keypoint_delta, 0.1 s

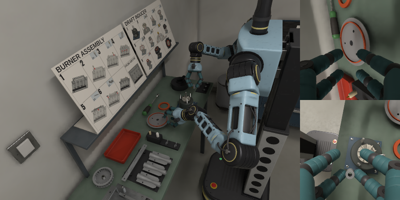R 173 717 1010, -14 87 -47, -96 1 29, 28, tips 19 -22 131, 19 22 132, -19 13 131, -19 -13 132. L 3 783 817, -60 57 55, 43 82 -38, 20, tips 19 18 131, 19 -18 131, -19 -18 131, -19 18 131. Base. Camera 876, -8 62 78, 99 13 0

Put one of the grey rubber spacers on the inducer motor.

R466501462511500499500499496t500500500i500500500m500494498r500506498 L500500500502504498498496502t500500500i500500500m500500500r500500500
